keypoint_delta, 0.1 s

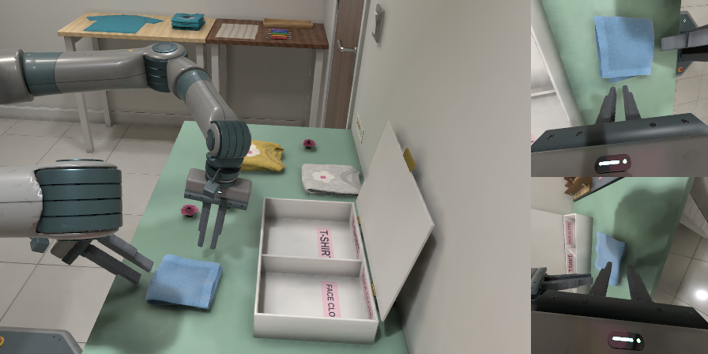R -233 682 697, 77 64 -3, -64 77 2, 36. L -102 664 777, -18 98 1, -98 -18 3, 16. Base. Camera 723, 2 54 84, 100 -4 0

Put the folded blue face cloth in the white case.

R514467497483533501457529502 L493474527504503500527501499 B500500500
